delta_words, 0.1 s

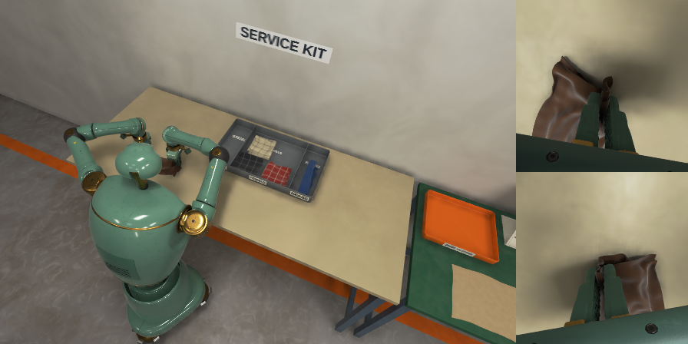R -345 1244 1027, 3 100 -1, -23 0 -97, 7. L -535 1248 1083, -1 100 0, 24 0 97, 8. Base. Camera 1287, 5 78 62, 100 -7 0

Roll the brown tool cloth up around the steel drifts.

R down 4 near 5 tipleft 1 open 1 L down 6 close 3 B500500500
